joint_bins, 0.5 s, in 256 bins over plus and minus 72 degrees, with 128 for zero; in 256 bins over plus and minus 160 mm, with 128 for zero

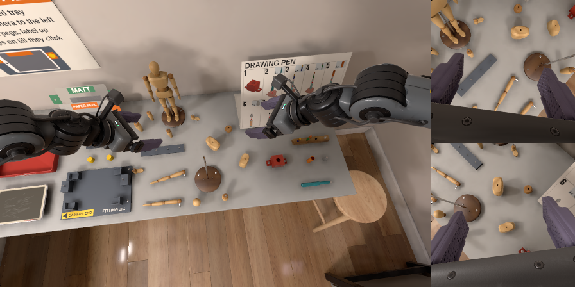R joints 107 60 -118 123 -38 -4 -85, 481 -160 1117, 34 48 -81, 82 -57 0, 94. L joints 107 60 -119 123 -38 -4 -85, 481 162 1117, 34 -48 -81, -82 -58 0, 94. Torso joints 540. Base. Camera 216 -6 1648, 36 -4 -93, -11 -99 0

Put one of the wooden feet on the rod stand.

128 128 128 128 128 128 128 255 128 128 128 128 128 128 128 255 92 128 128 128
